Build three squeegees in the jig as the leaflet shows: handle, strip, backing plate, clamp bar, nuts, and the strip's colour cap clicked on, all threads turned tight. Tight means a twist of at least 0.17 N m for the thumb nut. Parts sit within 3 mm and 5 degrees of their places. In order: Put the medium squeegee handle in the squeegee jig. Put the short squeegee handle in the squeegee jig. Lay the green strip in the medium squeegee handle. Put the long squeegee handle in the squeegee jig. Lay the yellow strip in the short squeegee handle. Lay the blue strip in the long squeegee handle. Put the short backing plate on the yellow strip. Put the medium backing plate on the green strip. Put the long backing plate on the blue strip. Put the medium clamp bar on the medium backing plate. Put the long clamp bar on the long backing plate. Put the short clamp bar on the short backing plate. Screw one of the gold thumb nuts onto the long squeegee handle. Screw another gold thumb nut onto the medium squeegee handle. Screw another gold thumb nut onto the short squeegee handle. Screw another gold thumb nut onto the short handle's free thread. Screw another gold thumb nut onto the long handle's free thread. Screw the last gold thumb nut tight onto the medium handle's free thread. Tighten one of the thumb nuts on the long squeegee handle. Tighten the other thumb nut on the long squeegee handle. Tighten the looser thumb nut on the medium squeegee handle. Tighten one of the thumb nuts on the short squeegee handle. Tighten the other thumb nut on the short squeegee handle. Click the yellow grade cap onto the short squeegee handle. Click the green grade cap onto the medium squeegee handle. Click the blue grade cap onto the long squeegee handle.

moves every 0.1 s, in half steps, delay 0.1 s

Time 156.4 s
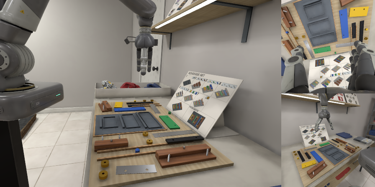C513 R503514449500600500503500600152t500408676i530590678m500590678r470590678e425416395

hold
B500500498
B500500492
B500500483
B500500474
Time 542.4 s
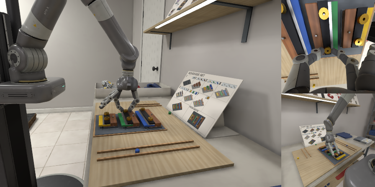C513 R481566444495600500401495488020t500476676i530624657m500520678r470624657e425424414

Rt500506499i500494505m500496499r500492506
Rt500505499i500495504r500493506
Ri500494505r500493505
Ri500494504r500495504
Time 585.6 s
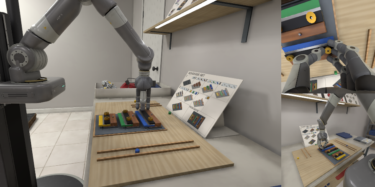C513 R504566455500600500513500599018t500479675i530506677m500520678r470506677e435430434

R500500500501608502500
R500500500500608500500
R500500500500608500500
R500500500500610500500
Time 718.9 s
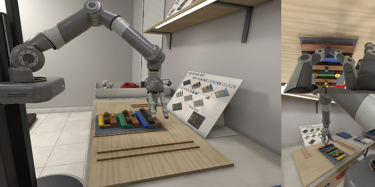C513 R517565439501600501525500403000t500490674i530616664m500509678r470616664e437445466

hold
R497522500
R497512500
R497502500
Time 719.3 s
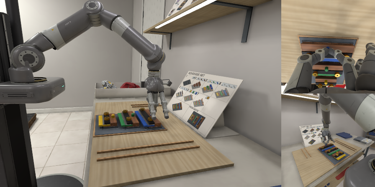C513 R517565439501600501525500403000t500490674i530618663m500509678r470614666e437445466

R497494500
Rr500506495
R498498501
hold
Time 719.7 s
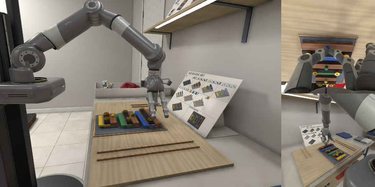C513 R516564439500600500525500403000t500489675i530618663m500508678r470615665e436444466

hold
Rr500505496
Rt500499499i500502499m500496497
Rt500493500i500505496m500505499r500505496
Rt500488501i500506495m500512500r500505495
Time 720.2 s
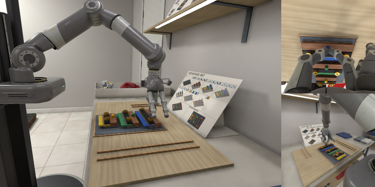C513 R516564439500600500525500403000t500489675i530619662m500509678r470619662e436444466

Rt500489501r500504496
Ri500504496r500504496
hold
Ri500503497
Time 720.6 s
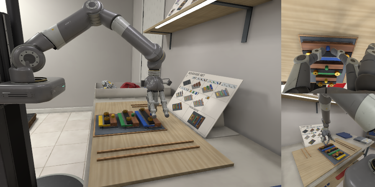C513 R516564439500600500525500403018t500478676i530622659m500519678r470620661e436444466

Ri500503497
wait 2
R498502501496500501500
R498506501492500499500i500503497
R500512503493500497500r500505496
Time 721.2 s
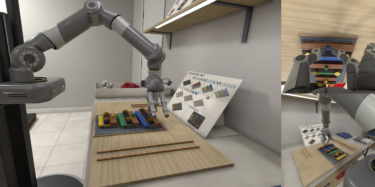C513 R516564439500600499525499403020t500477676i530621660m500520678r470621660e436444467

R500516500496500498500
Ri500503497
R500504500r500501499
R500500500i500503497
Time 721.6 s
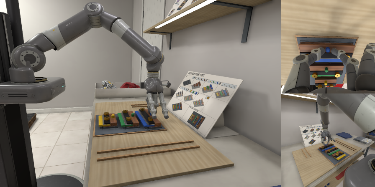C513 R516567439501600495525495403020t500477676i530620661m500520678r470625657e436446470

Ri500503497
Rt500505500i500506495m500495500
Rm500494500
Rt500506500m500494500
Rt500501500i500503497m500494500
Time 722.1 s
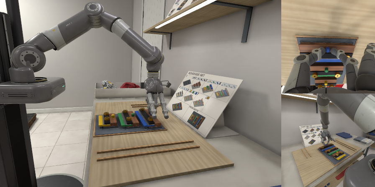C513 R516567439501600495525495403014t500480676i530622660m500517679r470625657e436446470

R500500500t500503499m500495498r500498501
Ri500497502m500495497r500495504
Rt500504498i500493506r500493506
Ri500492506r500494505
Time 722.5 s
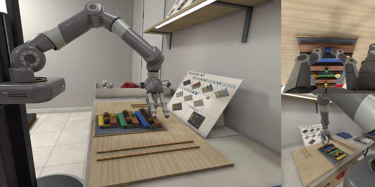C513 R516567439501600495525495403012t500480676i530623658m500516679r470622659e436446470

Ri500492506r500493505
Ri500494505r500493505
Ri500495503
hold
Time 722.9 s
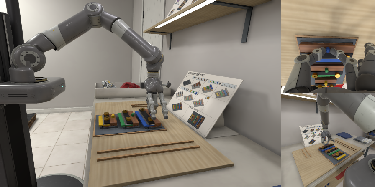C513 R516567439501600495525495403012t500481676i530614665m500516678r470614665e436446470

R500498500
R500496500t500503499r500498501
R500494500
R500494500
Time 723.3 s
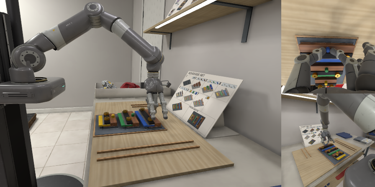C513 R516567439501600495525495403012t500481676i530610667m500516678r470611667e436446470

R500496500
Ri500500501m500497499
hold
hold
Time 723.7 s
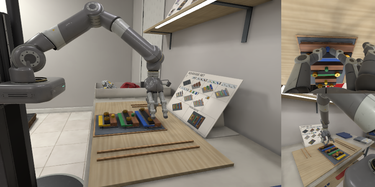C513 R516566439501600495525495403008t500482675i530611667m500514677r470610668e435445469

hold
Rt500501500m500499500
Rt500499500i500501499m500499500
Rt500498500m500502500
Rt500497500m500503500
Rt500496500m500505500
hold
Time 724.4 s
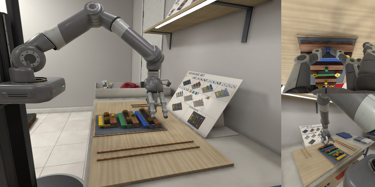C513 R516566439501600495525495403012t500480675i530611667m500516677r470610668e435445469

Rt500497500i500506496m500504500r500507495
Ri500509493r500510493
Ri500510492r500510493
Ri500507494m500501501r500508494
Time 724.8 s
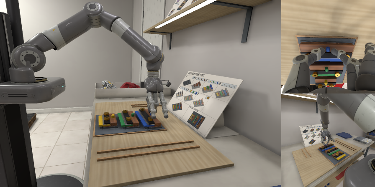C513 R516566439501600495525495403020t500477676i530618663m500520677r470617663e435445469

Ri500505496m500501501r500505496
Rr500504497
hold
R500490500t500491500m500508500
R500474500t500483500m500517500
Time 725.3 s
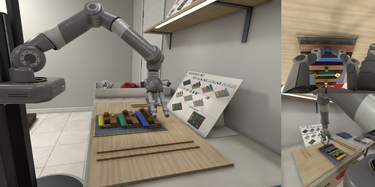C513 R516566439501600495525495403021t500477676i530624657m500521678r470625657e435445469

R499446498t500482500m500518500
R494418499t500487500
R483402497
R464402491501500502500
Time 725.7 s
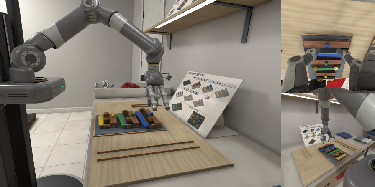C513 R516554439502600495525495403055t500460676i530624657m500539678r470625657e431440468

R441418483e435442483
R416442477502500503500e425440478
R400466474e422440468
R394486470502500503500e421444459
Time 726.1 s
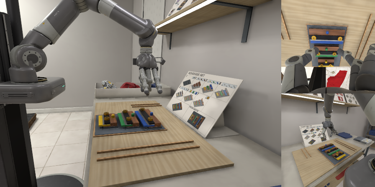C513 R503536436502600497525496403059t500458676i530624657m500540678r470625657e416426463

R393496471502500503500e422450453
R394500473502500503500e422454443
R415508478502500503500e441468449
R448520486502500503500e475488476
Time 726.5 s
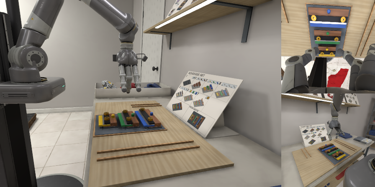C513 R480534430501600499525499403059t500458676i530624657m500541678r470625657e397414452

R478520494
R493510500
hold
R499500498
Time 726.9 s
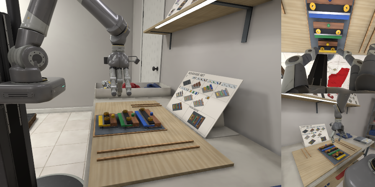C513 R473537428500600500525500403059t500458676i530624657m500541678r470625657e394413448

hold
hold
hold
hold
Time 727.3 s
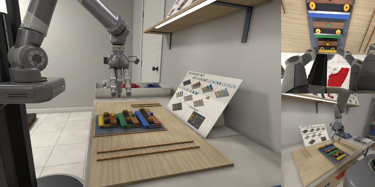C513 R473537428500600500525500403059t500458676i530624657m500541678r470625657e394413448

hold
hold
hold
hold
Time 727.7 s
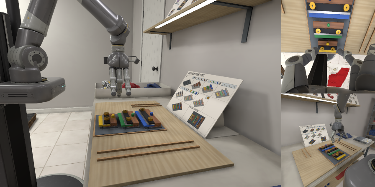C513 R473537428500600500525500403059t500458676i530624657m500541678r470625657e394413448

hold
hold
hold
hold
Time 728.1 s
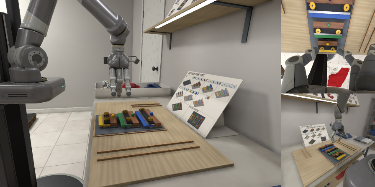C513 R473537428500600500525500403059t500458676i530624657m500541678r470625657e394413448

done
